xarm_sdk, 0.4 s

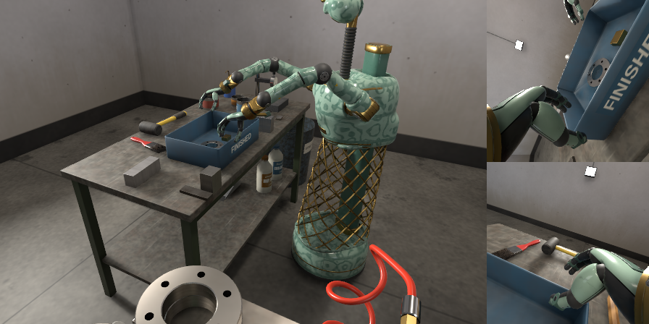R 579 -297 847, 43 31 -85, 67 -73 8, 49, tips 13 9 104, 18 70 105, 3 70 105. L 567 58 848, 35 12 -93, -66 74 -16, 50, tips 13 -8 104, 18 -71 105, 3 -71 105. Camera 854 1156 1352, -26 -84 -48, -95 30 0
right.set_servo_cartesian([578.8, -297.1, 847.0, 174.8, -31.9, 45.3])
right.set_gripper_position(517)
right.move_thumb(12.8, 8.7, 104.4)
right.move_index(17.7, 70.3, 105.5)
right.move_middle(3.4, 70.4, 105.2)
left.set_servo_cartesian([566.8, 57.9, 847.8, -170.5, 19.9, -134.8])
left.set_gripper_position(524)
left.move_thumb(13.0, -8.3, 104.5)
left.move_index(17.7, -70.6, 105.2)
left.move_middle(3.5, -70.7, 105.1)

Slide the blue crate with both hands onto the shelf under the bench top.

right.set_servo_cartesian([590.0, -291.9, 803.4, 174.5, -31.7, 45.0])
right.set_gripper_position(348)
right.move_thumb(12.9, 17.0, 104.4)
right.move_index(17.7, 61.5, 105.5)
right.move_middle(3.5, 61.5, 105.3)
left.set_servo_cartesian([579.5, 57.7, 803.6, -170.5, 19.9, -134.9])
left.set_gripper_position(355)
left.move_thumb(13.0, -16.5, 104.5)
left.move_index(17.7, -61.7, 105.2)
left.move_middle(3.5, -61.8, 105.2)
